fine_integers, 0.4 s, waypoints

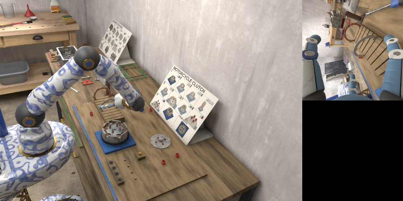R 492 98 156, -1 91 -42, -23 -41 -88, 142, tips 0 -88 143, 76 44 144, -76 44 143. Base. Camera -36 -923 919, 51 66 -56, 82 -57 7
49215,9803,15579,-19906,2241,1599,14210,0,-8825,14328,7635,4384,14351,-7608,4371,14327,0,0,0

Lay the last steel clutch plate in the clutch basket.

49998,15225,10394,-18773,2800,1638,14210,0,-8821,14263,7719,4330,14336,-7656,4316,14314,-12,1,1
